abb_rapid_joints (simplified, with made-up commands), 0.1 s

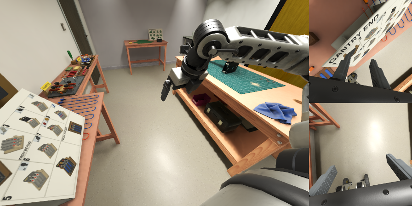R joints 114 70 -96 132 -92 87 -118, 386 -251 311, 37 0 -93, 0 -100 -1, 110. L joints 72 76 -45 122 -91 103 -104, 385 332 330, 29 0 -96, 52 -84 16, 42. Torso joints 483. Base. Camera 117 -35 545, 70 -31 -64, -41 -91 0
T_ROB_R: MoveAbsJ [114.0,70.2,-95.7,131.8,-91.7,86.6,-118.1], v10, fine, tool0;
T_ROB_R: g_MoveTo 110.0;
T_ROB_L: MoveAbsJ [71.9,76.3,-45.1,122.4,-90.9,103.4,-104.1], v10, fine, tool0;
T_ROB_L: g_MoveTo 41.9;
Set_torso [482.8];
Set_base [0.0,0.0,0.0];

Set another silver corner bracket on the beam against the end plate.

T_ROB_L: MoveAbsJ [69.8,81.9,-44.5,115.3,-88.3,102.5,-94.1], v300, fine, tool0;
